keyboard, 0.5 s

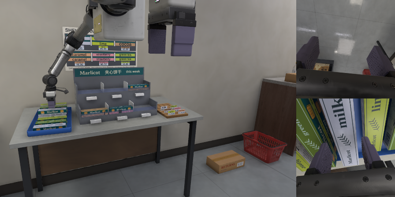R -653 417 1344, 0 100 0, 33 0 -94, 58. L 40 5 421, 0 100 0, -38 0 92, 94. Base. Camera 529, 1 25 97, 100 -3 0

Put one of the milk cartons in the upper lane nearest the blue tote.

R> f27 w2
